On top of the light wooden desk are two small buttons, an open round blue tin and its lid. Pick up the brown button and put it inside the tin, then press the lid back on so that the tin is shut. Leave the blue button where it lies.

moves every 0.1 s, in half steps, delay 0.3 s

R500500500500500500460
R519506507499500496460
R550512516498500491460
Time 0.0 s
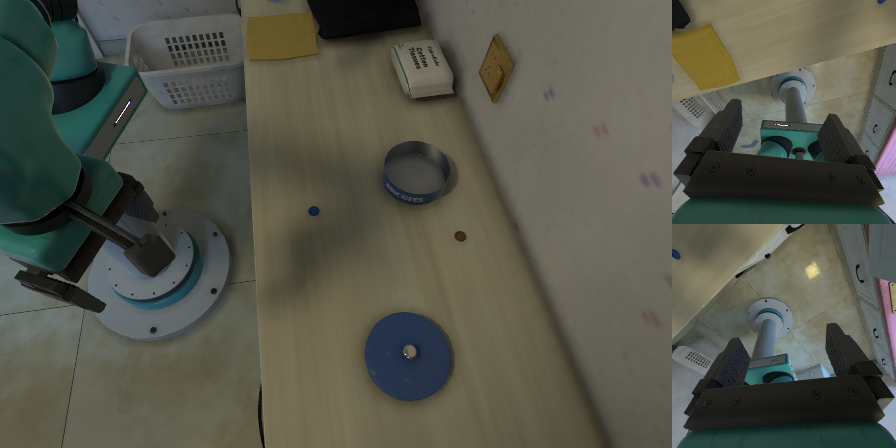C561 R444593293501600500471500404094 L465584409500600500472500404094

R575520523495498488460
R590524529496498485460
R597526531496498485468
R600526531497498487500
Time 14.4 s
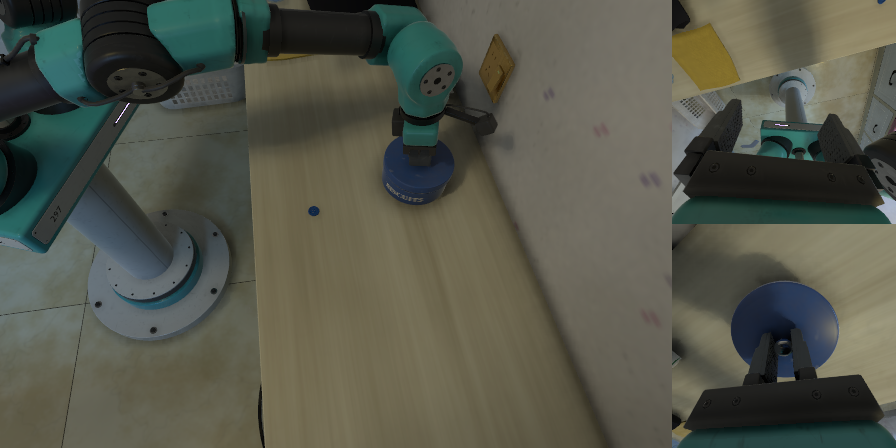C561 R541640364517599497481500402020 L465584409500600500472500404094

R500512500
hold
hold
R500514500
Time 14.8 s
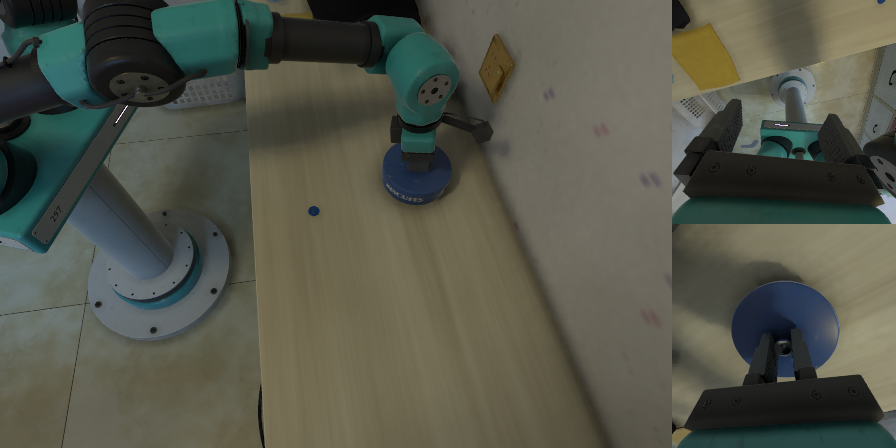C561 R541644364517599497481500402020 L465584409500600500472500404094

R500520500
R500524500
R500528500
hold
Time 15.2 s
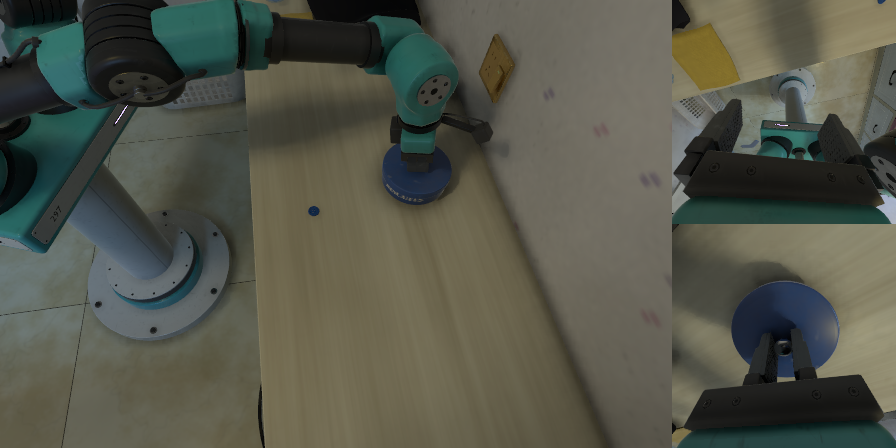C561 R541644364517598497481500402020 L465584409500600500472500404094

hold
R498518501
R498510501
R498508501
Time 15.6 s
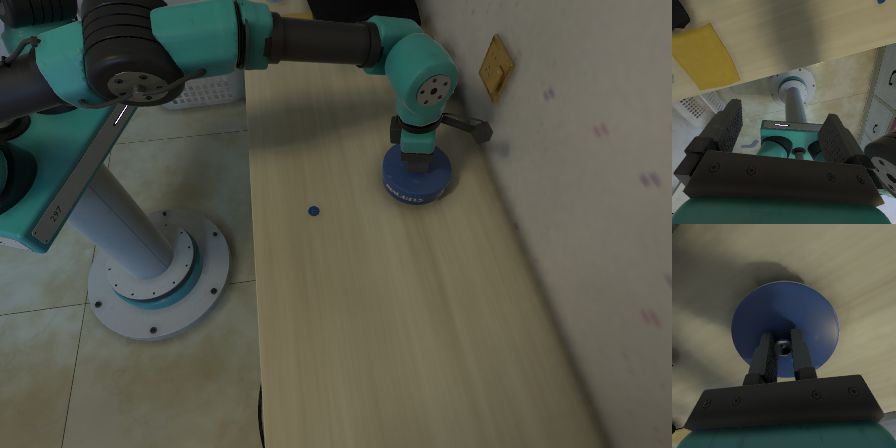C561 R541644364518598497481500402020 L465584409500600500472500404094

hold
hold
R500508500498500501518
hold
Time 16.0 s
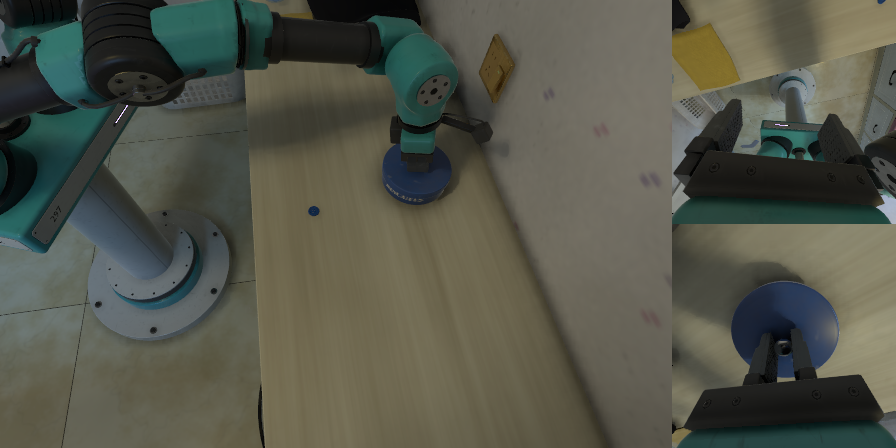C561 R541644364517598497481500402020 L465584409500600500472500404094

R500508500
hold
hold
R500508503
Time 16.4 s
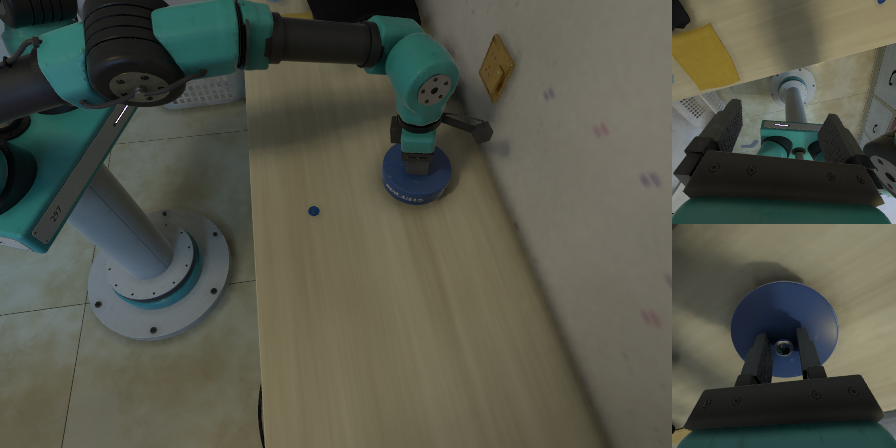C561 R541644364517598497481500402036 L465584409500600500472500404094

R500492503
R500464503
R492434499
R476418497
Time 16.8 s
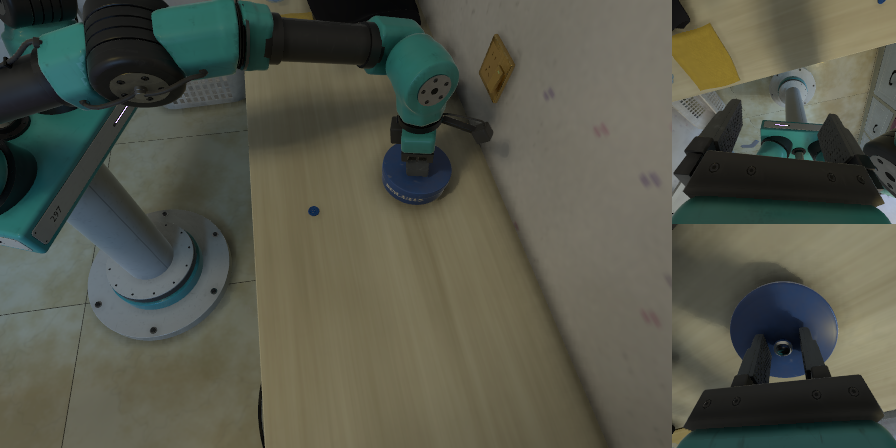C561 R541643364517599497481500402038 L465584409500600500472500404094

R455420496
R438428495
R431438493
R440450494
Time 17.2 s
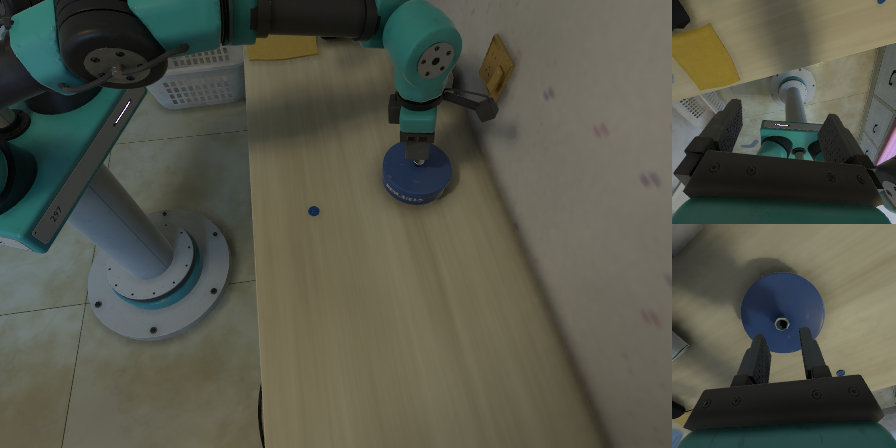C561 R537630364517598496481500402038 L465584409500600500472500404094

R455462496
R477482498
hold
hold
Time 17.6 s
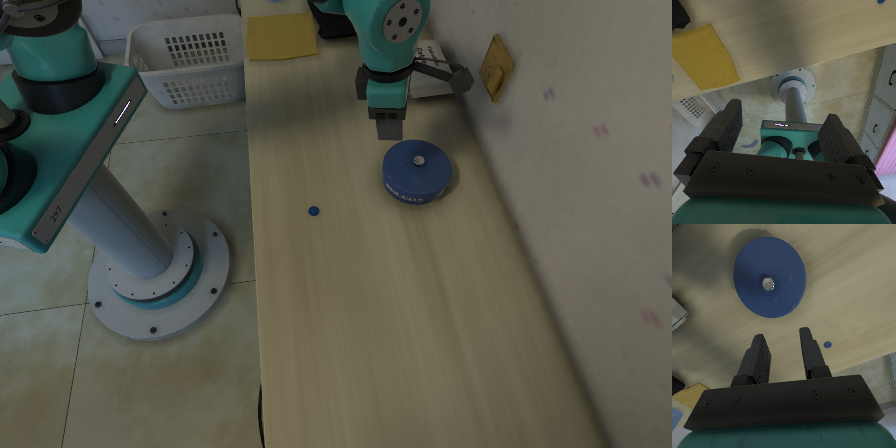C561 R523617362517598496481500402038 L465584409500600499472500404094

hold
hold
hold
hold
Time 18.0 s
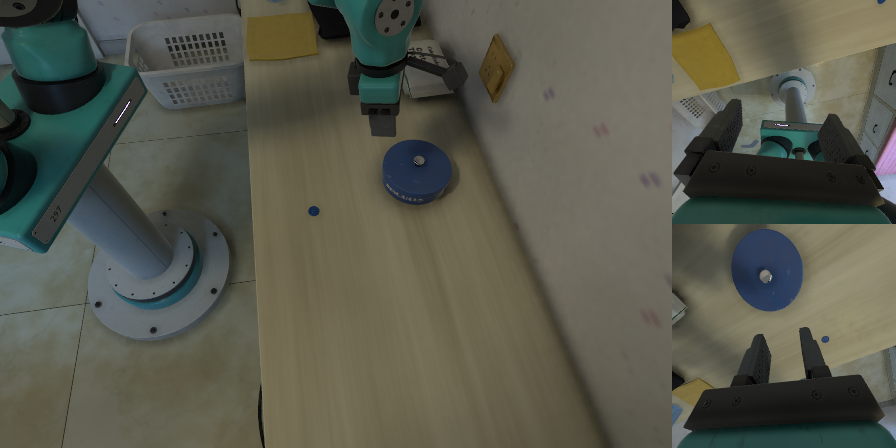C561 R522616362517598496481500402038 L465584409500600500472500404094

hold
hold
hold
hold
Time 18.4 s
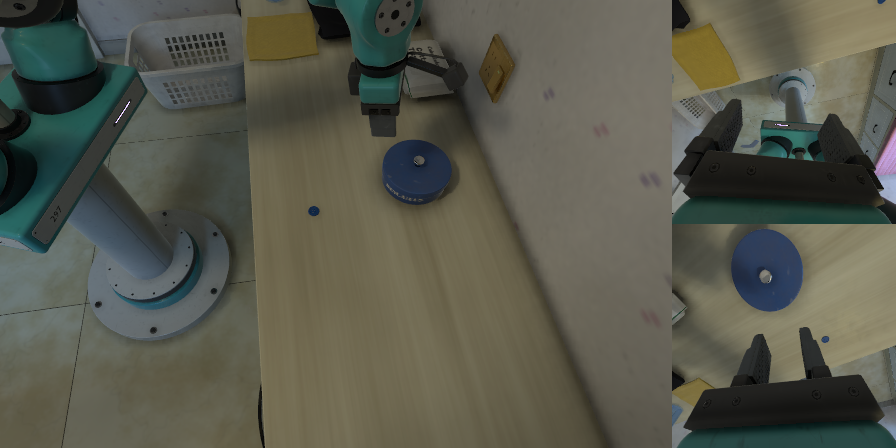C561 R522616362517599497481500402038 L465584409500600500472500404094

hold
hold
hold
hold
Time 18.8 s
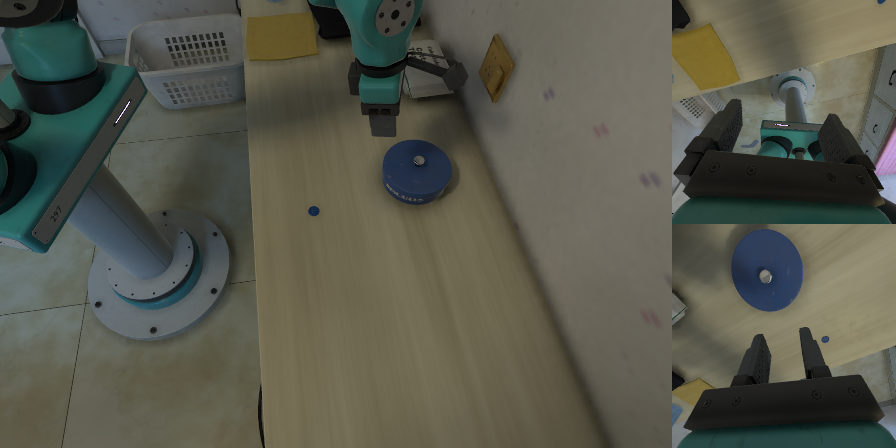C561 R522616362517599497481500402038 L465584409500600500472500404094

hold
hold
hold
hold
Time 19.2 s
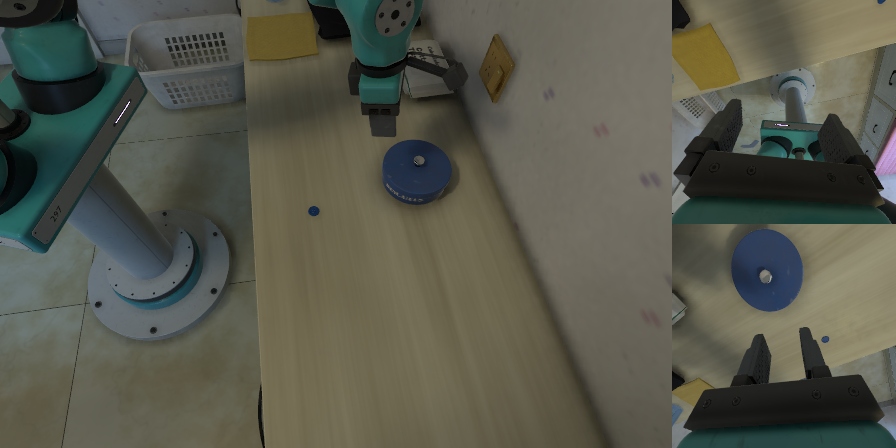C561 R522616362517599497481500402038 L465584409500600500472500404094

done
